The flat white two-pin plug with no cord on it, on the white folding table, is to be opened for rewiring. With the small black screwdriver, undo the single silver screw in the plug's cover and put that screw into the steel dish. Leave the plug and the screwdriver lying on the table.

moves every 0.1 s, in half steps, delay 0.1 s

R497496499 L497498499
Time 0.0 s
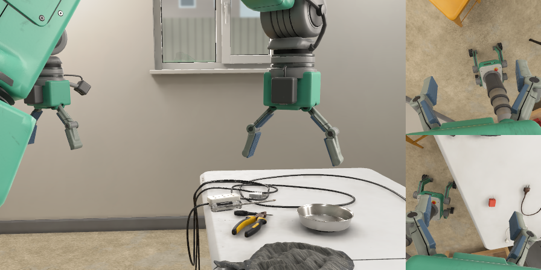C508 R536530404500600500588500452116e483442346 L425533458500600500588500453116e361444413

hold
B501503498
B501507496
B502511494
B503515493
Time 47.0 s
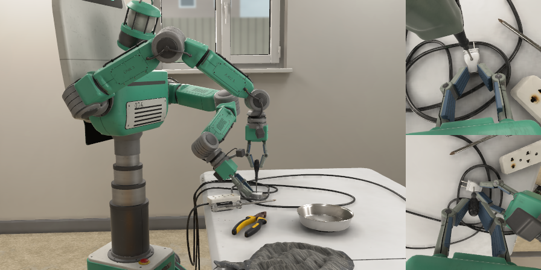C508 R546574598501600499400501510016e474474590 L539598599568572485479500402017e524529683

R494502500501384502500
R494502500501384502500
R494502500500384500500e500532457
R495502498500384500500
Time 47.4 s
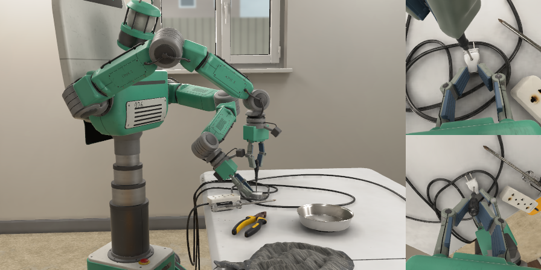C508 R545574598501600500426500433016e473477581 L539598599568572485479500402017e524529683

R497502497501386502500
R497502497501386502500
R497502499498384501500e502536467
R497502499500384500500
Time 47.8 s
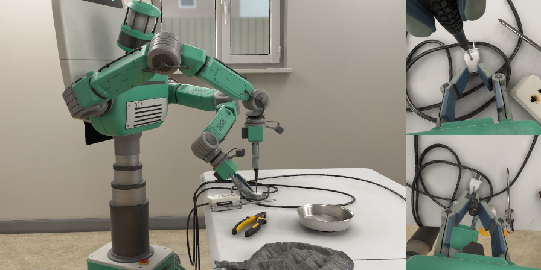C508 R545574597500600500500500400016e472482574 L539598599568572485479500402017e524529683

R499502498500384500500
R499502498500384500500
R500502500498384501500e504536481
R502502499500384500500
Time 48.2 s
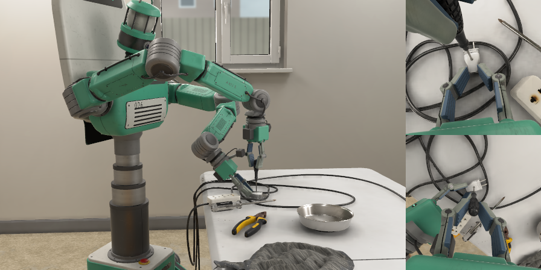C508 R545574597501600500574500433016e471487568 L539598599568572486479500402017e524529683

R502502499501384502500
R503502501500386500500e505534485
R501502502500386500500
R501502502500384500500
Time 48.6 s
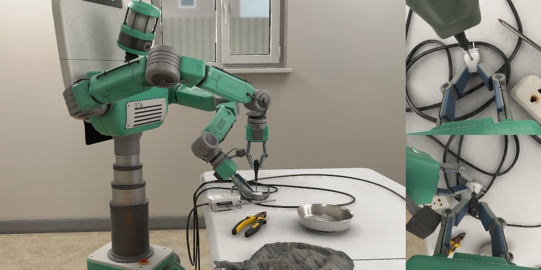C508 R546574597500600500600500510016e472492565 L539598599568572485479500402017e524529683

R501502502500384500500e503530490
R501502504500384500500
R501502504501384502500
R500502504501384502500e504530494
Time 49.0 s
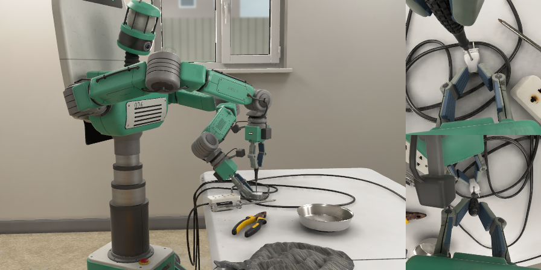C508 R546574597500600500560500580016e472497563 L539598599568572485479500402017e524529683

R498502505500392500500
R499502503500432500500
R499502503500472500500
hold
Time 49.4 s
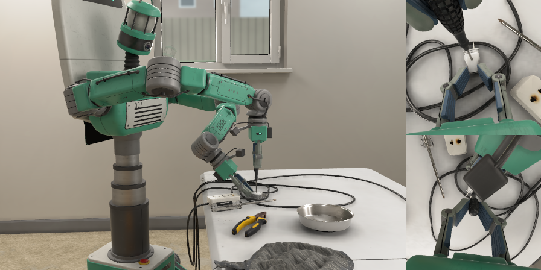C508 R546574597500600499494501600016e472499562 L539598599568572485479500402017e524529683

hold
R498494501
R498488501500508500500
R498488501500546500500
